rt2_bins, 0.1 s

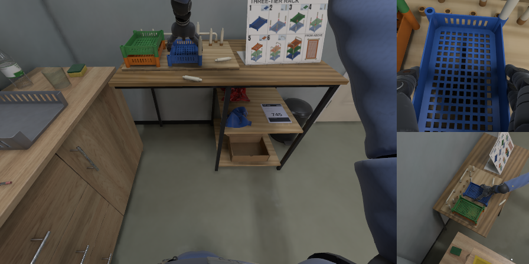R 1074 24 59, 58 0 -81, 1 -100 0, 146, tips 0 -85 177, 15 83 179, -15 84 178. Base. Camera 138 -6 379, 69 -3 -72, -5 -100 0

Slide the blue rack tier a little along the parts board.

0 128 128 126 129 128 128 36 128 128 128 128 128 128 128 128 128 128 128 128
